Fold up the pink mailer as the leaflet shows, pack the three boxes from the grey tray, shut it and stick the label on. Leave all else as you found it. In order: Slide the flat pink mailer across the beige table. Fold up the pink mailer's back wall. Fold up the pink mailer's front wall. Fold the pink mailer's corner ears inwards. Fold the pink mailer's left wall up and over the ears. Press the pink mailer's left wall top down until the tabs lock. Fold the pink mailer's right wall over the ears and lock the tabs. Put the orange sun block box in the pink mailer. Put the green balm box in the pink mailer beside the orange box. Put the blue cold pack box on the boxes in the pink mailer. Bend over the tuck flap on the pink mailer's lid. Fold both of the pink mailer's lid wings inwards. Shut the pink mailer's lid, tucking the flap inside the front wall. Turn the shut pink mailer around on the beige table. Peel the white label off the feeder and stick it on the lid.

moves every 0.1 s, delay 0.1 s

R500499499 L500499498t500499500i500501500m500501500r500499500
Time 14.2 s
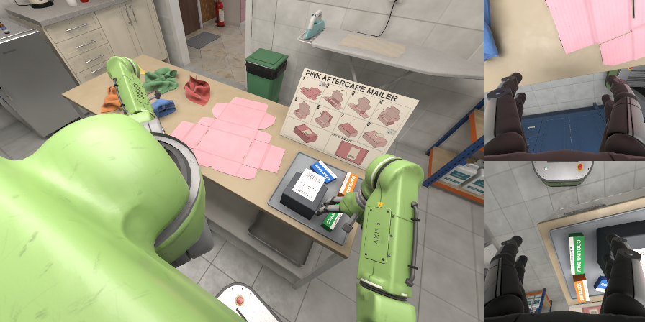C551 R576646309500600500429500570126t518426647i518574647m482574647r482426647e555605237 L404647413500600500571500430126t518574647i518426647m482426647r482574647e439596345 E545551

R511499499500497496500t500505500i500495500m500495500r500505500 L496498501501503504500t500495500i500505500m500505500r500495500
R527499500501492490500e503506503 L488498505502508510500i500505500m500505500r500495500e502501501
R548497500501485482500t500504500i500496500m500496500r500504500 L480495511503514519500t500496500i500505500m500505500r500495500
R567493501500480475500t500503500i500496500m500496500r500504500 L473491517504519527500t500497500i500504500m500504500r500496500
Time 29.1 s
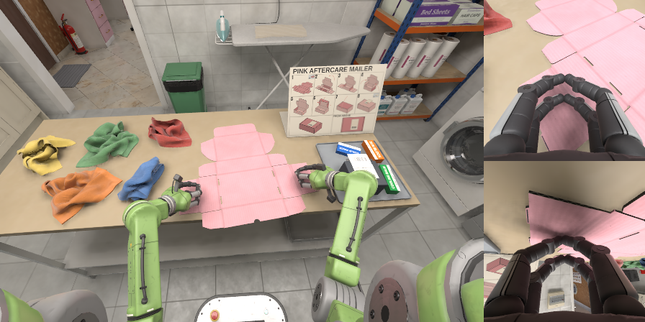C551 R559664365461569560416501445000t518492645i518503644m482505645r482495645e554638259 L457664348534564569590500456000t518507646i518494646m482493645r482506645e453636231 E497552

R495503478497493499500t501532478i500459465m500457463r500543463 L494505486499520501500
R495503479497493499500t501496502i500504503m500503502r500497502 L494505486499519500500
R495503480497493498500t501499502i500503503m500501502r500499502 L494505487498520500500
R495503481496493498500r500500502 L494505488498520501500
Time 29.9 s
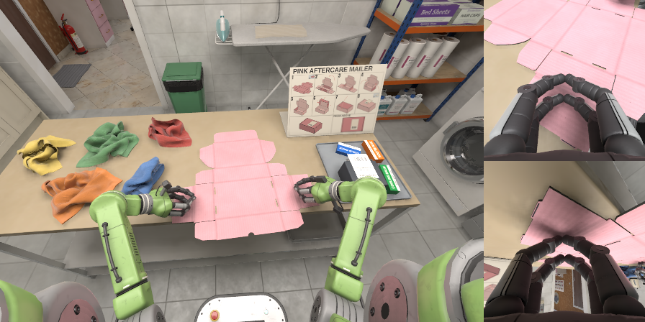C551 R555664349455575548428502430000t518491648i518504646m482507647r482493647e551637253 L453664338564566540553501415000t518507646i518494646m482493645r482506645e450635245 E497552

R494505481496493499500t501533477i500458465m500456464r500545463 L495505488499520500500e489499520
R495504482497493498500t501534476i500457462m500455461r500545460 L495505488499520500500r500498500
R495504483497493498500m500455462r500545461 L496504489498518501500
R496504488i500458463 L497505492499512501500
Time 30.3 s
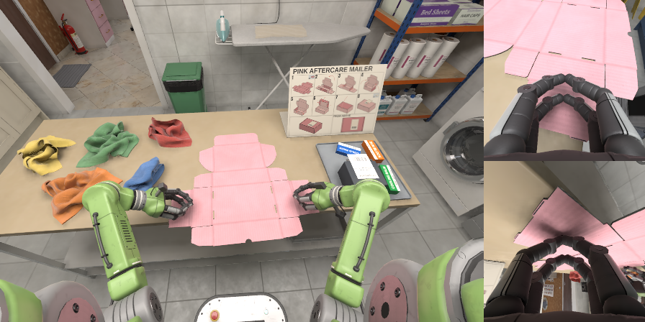C551 R553665341453578540437502422000t518493646i518502645m482505646r482496646e550636249 L451664333572566519525501403000t518507646i518494646m482492645r482505645e444633255 E497552

R498504494498498500500
hold
Li500503499
Lm500505499
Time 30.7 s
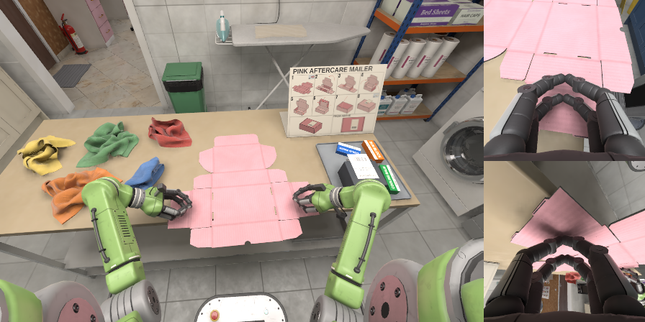C551 R553665340452579539438502421000t517493646i518502645m482505646r482496646e550636249 L451664332573566516521501402000t518507646i518494646m482492645r482505645e443632256 E497552

R499504497
R499504496 L499505498
R499504493499502501500 L499505501499503500500r500498499
R499504491499503501500 L499504504499505500500
R499504490499503500500 L499504503499504500500
R499504491498503500500 Lr500496499
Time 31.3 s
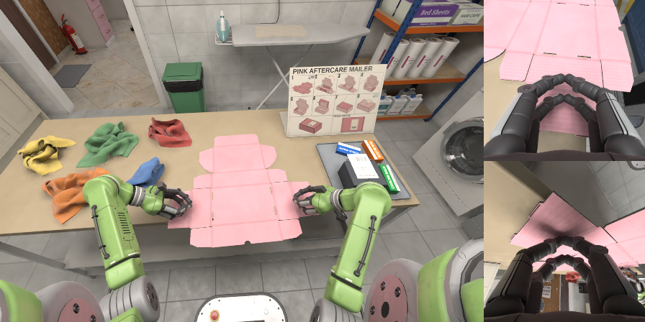C551 R553665339452578540437501423000t517493646i518502645m482505646r482496646e549636248 L451664333574566513517500402000t518507646i518494646m482494645r482507645e442632259 E497552

hold
hold
Lr500495499
hold
hold
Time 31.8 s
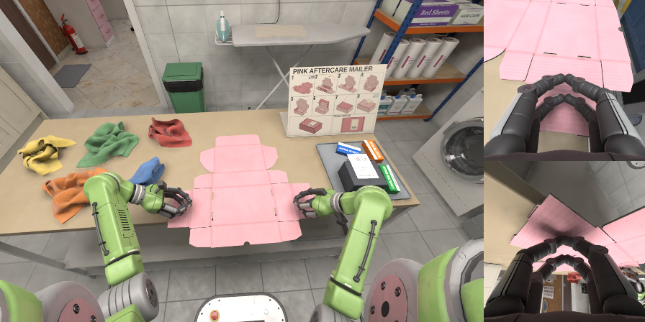C551 R553665337454579541435501424000t517493646i518502645m482505646r482496646e548636246 L451664334574567512516500401000t518507646i518494646m482494645r482507645e442631260 E497552

hold
Re498493496
Re497488495 Lm500503499
Re497488495
Re497490495
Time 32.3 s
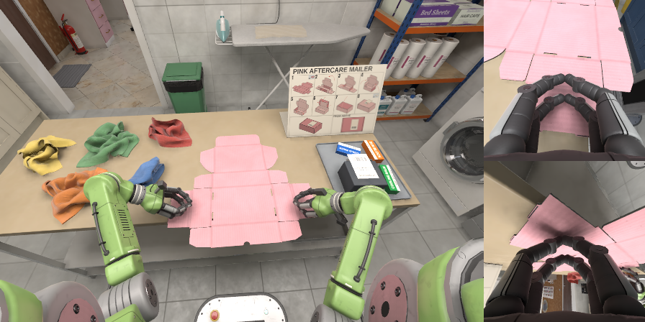C551 R553665337454579541435501424000t517493646i518502645m482505646r482496646e548635245 L451664334574567512516500401000t518507646i518494646m482494645r482507645e442631260 E497552

Re498492496
Re498492496
Re498491496
Re498491496
Re498491496
Re498491496
Re498491496 Lr500494499
Re497487495 Lm500504499
Re497485495 Li500504498
Re497485495 Lt500497499
Re497485495
Re497485495
Re497485495
Re497485495
hold
hold
hold
hold
Re500509500
Li500503499
Re501518502
Re502521503
Re501521503
Re502522503
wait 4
Re499505499
Re500509500
R500500500t501530480i500461468m500459467r500542466e501508502 L500501501t500498499e500501499
R499492505t501506495i500487491m500484490r500516489e504505507 L500492503
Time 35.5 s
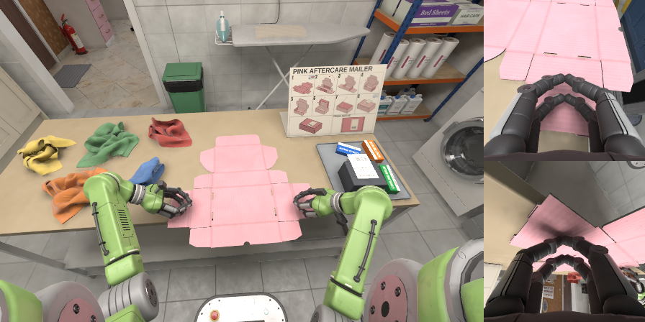C551 R553665337454579541435501424000t517493646i518502645m482505646r482496646e548635245 L451664334574567512516500401000t518507646i518494646m482494645r482507646e442631260 E497552

R494482511500502500500t501467503i500532504m500530503r500470503 L497481505502501499500
R484475515501504501500t501450501i500553503m500553501r500447501 L491472506506503498500
R471479512501508501500t500454500i500556502m500553501r500447501 L484475506510505496500
R458488502502512501500 L479483510513507494500
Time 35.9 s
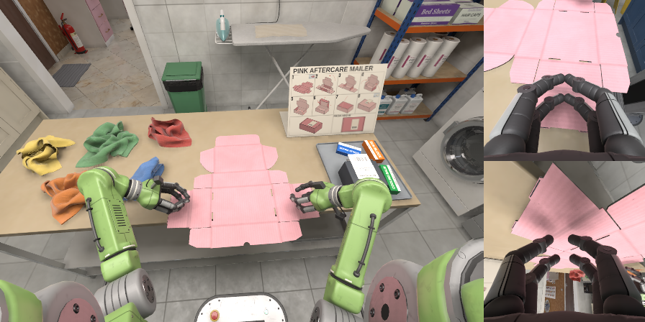C551 R550659340454579542433500426045t518465649i518525649m482527649r482473649e549635247 L449658335575565512514502401000t518507646i518494646m482494646r482506646e440627260 E497552

R449497493502514501500t500492499 L476492514514508493500
R447501490503515502500m500504499 L475496516514508493500
R448502490503515502500t500499500 L476497517514508493500r500496498
R449502490503515502500 L476497517514507494500m500504498e477489522
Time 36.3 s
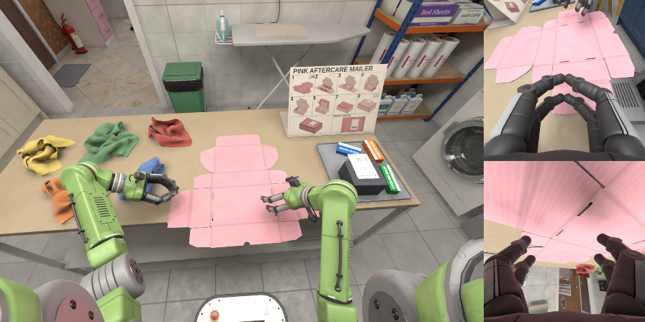C551 R528656339464577553418501443103t518440647i518560646m482560647r482440647e551636233 L439652342583553516503523403000t518507646i518494646m482494646r482506646e430623271 E497552

R449502490503515502500 L477497516514507494500e476485522
R448501490503514502500 L477497516515507494500m500503499e475483523
R448502490502514502500 L476497516515507494500e473480525
R448502491502515502500 L476497517514507494500e471476528
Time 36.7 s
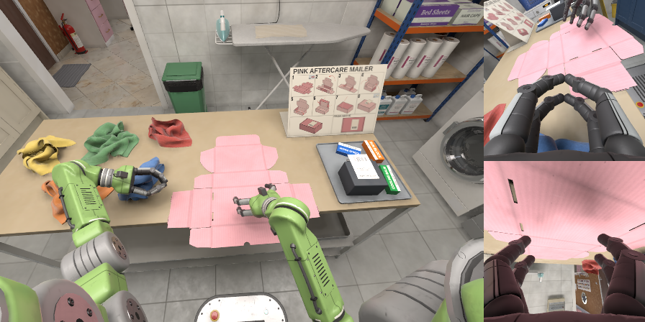C551 R505657336476574563407501463104t518440647i518560646m482560647r482440647e558636236 L429651350590541516496543410000t518507646i518494646m482494646r482506646e419616282 E497552

R455501492502513502500e496503518 L477498516513507494500e470477529
R475499495e495498511 L480498514512506495500e473481527
L482496513512505496500
R502500498500500500500 L488496508508503498500t500484491i500523487m500523487r500477487
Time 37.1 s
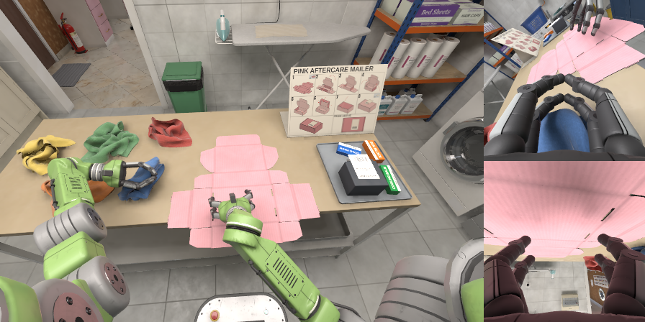C551 R491656333484572567403501477104t518440647i518560646m482560647r482440647e556635242 L420650356595529513492560420000t518507646i518494646m482493646r482506646e407605294 E497552

R502499499 L496496503504501500500t500472481i500538471m500538471r500462471e491490509
Re499507501 Lt500467476i500544462m500544462r500456462
Re498506502 L501499499t500468477i500543463m500543463r500457463
Lr500457464
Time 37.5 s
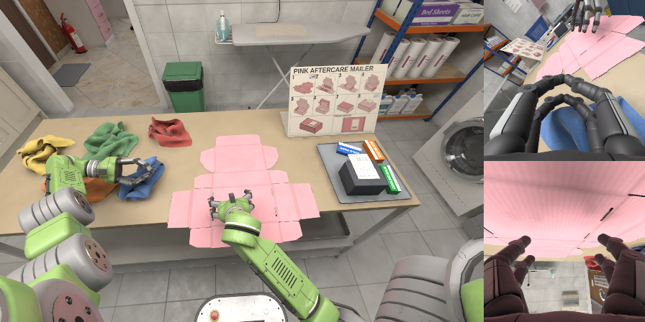C551 R491657333484572568403501477104t518440647i518560646m482560647r482440647e556636243 L417649358596527512491565424000t518504645i518495645m482495645r482504645e404603296 E497552

Lm500543464
Lm500544464r500457464
Li500544463
Lt500468478r500456464
R503500499 L503499498m500544463
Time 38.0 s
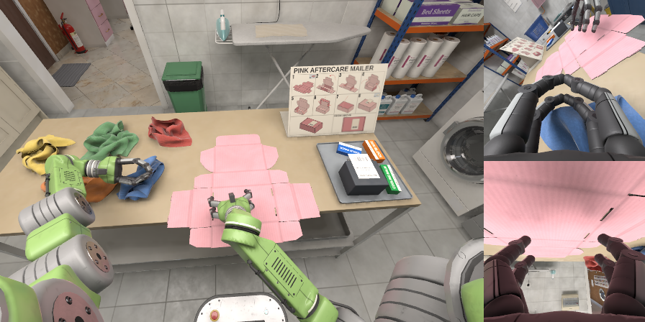C551 R491656333484572568403501477104t518440647i518560646m482560647r482440647e556636243 L417649358595527512491565424000t518504645i518495645m482495645r482504645e404603296 E497552

hold
Lr500456463
R501500499 L501498499t500468477
hold
B499499499
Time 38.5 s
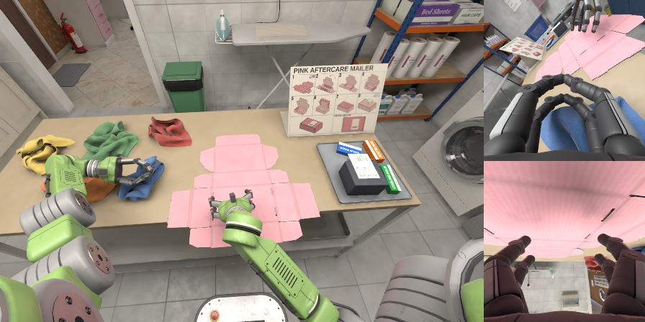C551 R492656333484572568403501477104t518440647i518560646m482560647r482440647e556636242 L417649358595527512491565424000t518504645i518495645m482495645r482504645e405603296 E497552

B495497489
B489493472
B482490457
B480489454
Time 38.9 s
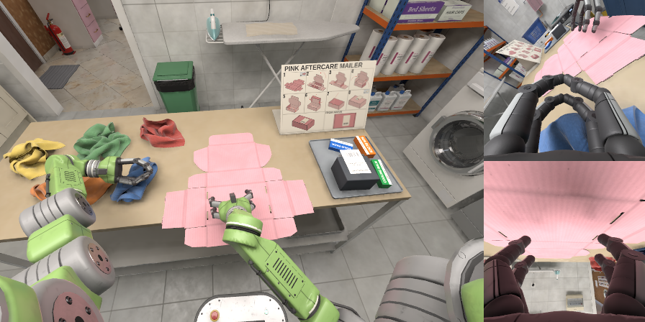C551 R492657333485572567403501477104t518440647i518560646m482560647r482440647e557636241 L418649357595527512492564424000t518504645i518495645m482495645r482504645e406603294 E497552

B484491462
B492495479
hold
hold
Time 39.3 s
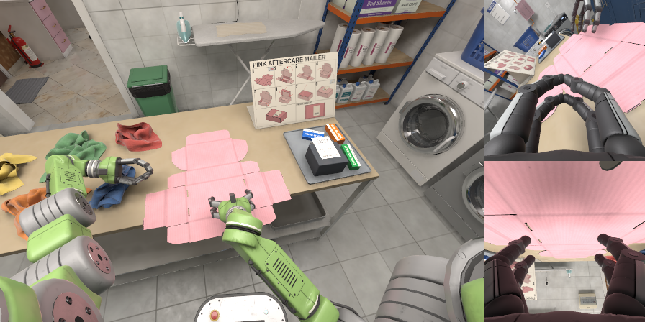C551 R491656334484572568403500477104t518440647i518560646m482560647r482440647e554636244 L416648359595528513491565424000t518504645i518495645m482495645r482504645e402603297 E497552

Lt500469477i500544463
Lt500473481i500539469m500539469r500461469
Lt500479486i500532477m500532477r500468477
Lt500485491i500524485m500524485r500477485
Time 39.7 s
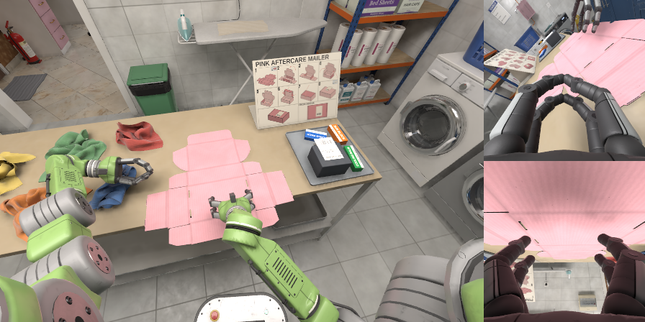C551 R492657333485572567403501477104t518440647i518560646m482560647r482440647e557636242 L418649358595527512492564424000t518504645i518495645m482495645r482504645e405603295 E497552

Lt500492495i500515492m500514492r500486492
Lt500499498i500504498m500504497r500496497
Lt500501499i500501499m500501499r500499499
Li500500499r500499499
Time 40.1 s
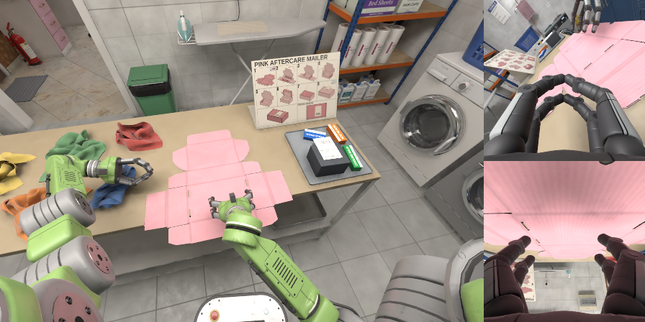C551 R492657333484572567403501477104t518440647i518560646m482560647r482440647e556636242 L417649358595527512492564424000t518507645i518494645m482493645r482506645e405603296 E497552

Lm500502499
Li500501500
R501503499 Lt500504501i500497502m500497501r500503501
R501512500 L502499499
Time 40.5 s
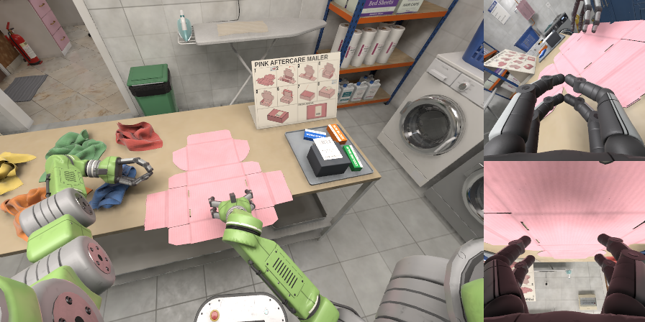C551 R492657333484572568403501477104t518440647i518560646m482560647r482440647e556636242 L417649358595527512491565424000t518507645i518493646m482493645r482507645e405603296 E497552

R501518500 L503500500t500502501i500500501
R502517499500500501500 Lm500500501r500501501
R502512499 Li500502500r500499501
R502508498 L501498498t500498500i500502500m500502500r500498500
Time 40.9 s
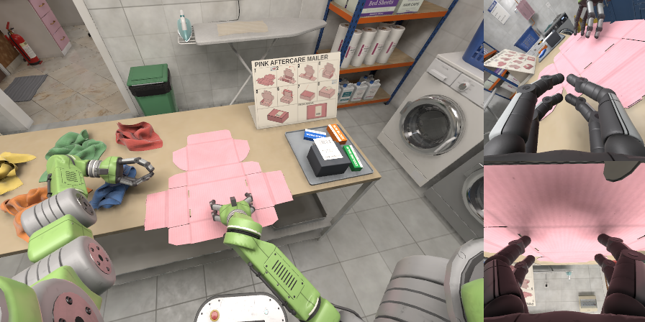C551 R492664334484572568403500477104t518440647i518560646m482560647r482440647e558637241 L418649358595527512491564424002t518510646i518492647m482491647r482509647e405603296 E497552

R501505498 Li500502500m500503500r500497500
R501507498499500499500 Lt500498501m500503500r500497500
R502508498 Lt500497501i500502500
R502510498 Lt500497500
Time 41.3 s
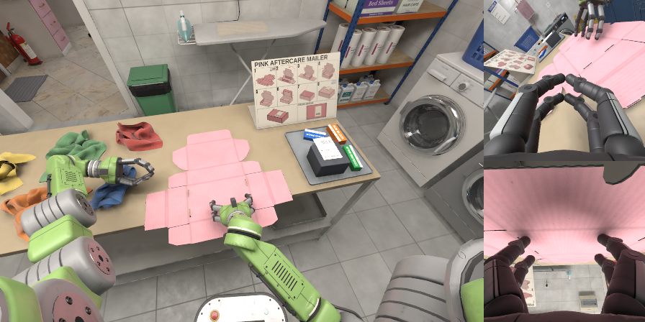C551 R492664334483572568403499477104t517439646i518559646m482560647r482440647e557637241 L418649358595527512491565424000t518508647i518494647m482493647r482507647e405604296 E497552

R502511498t501501500i500501501 Lt500491495i500516492m500515492r500485492
R502511498498499499500t502501500 Lt500478486i500534477m500534478r500467478
R502510499 Lt500479488i500531479m500531480r500469480
Rt502501501 Lt500487493i500521488m500521488r500479488
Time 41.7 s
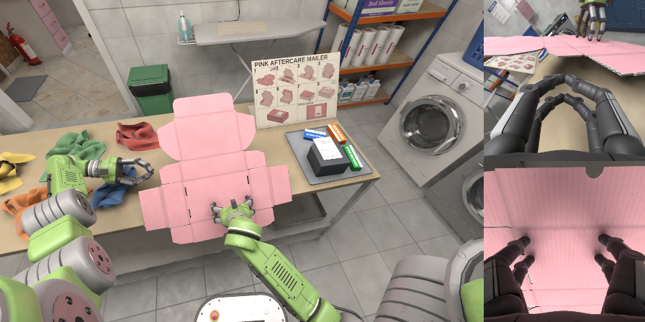C551 R492666333484573566403500477105t518439646i518561647m482560647r482440646e558637241 L418649358595527512491565424000t518506645i518496646m482495646r482505646e405603296 E497552

Lt500495497i500511495m500511495r500489495
Lt500500499i500503498m500503498r500497498
Ri500499500 Lt500500499m500503498
Rr500501500 Lm500503498r500497498
R501505501t500502500
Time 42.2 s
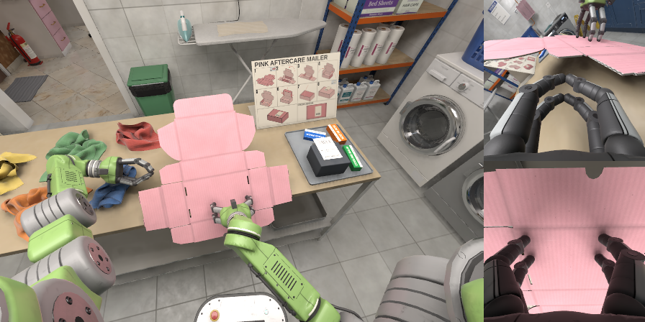C551 R492666333485573567403501477106t519439647i518561647m482560647r482440646e558637241 L418649358595527512491565424000t518508645i518495646m482494646r482506646e405603296 E497552

Ri500498500 L501500501
L500500501
Rt500502501r500501501 Lt500505501i500497501m500496501r500504501
Lt500501501i500498501m500499501r500501501
